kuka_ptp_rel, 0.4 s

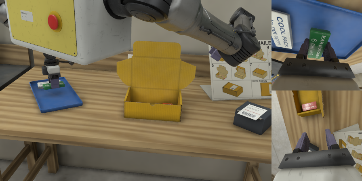R joints 60 20 -44 56 77 -103 -95, 629 -171 266, -26 43 -87, 86 52 0, 50. L joints 28 80 -78 104 62 -46 9, 292 494 59, 0 0 -100, -43 -90 0, 44. Torso joints 493. Base. Camera -498 -601 608, 73 55 -41, 61 -79 2

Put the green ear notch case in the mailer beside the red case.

L: PTP_REL {A1 2.70, A2 -1.41, A3 3.98, A4 12.38, A5 -4.18, A6 -12.32, A7 19.04}
L: GRIP(39.8)
